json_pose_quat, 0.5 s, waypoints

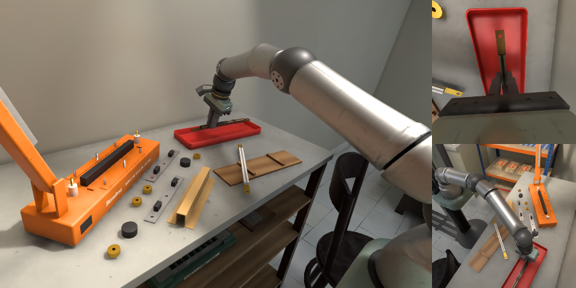R 768 -217 65, 21 -2 -98, 97 -11 21, 13. Base. Camera 107 484 465, 59 -67 -45, -70 -71 13
{"arm": {"position": [0.768, -0.217, 0.065], "rotation": [0.077, 0.743, 0.661, 0.070], "gripper": 0.013}, "base": [0.000, 0.000, 0.000]}

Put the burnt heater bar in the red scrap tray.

{"arm": {"position": [0.772, -0.216, 0.042], "rotation": [0.078, 0.743, 0.661, 0.069], "gripper": 0.000}}
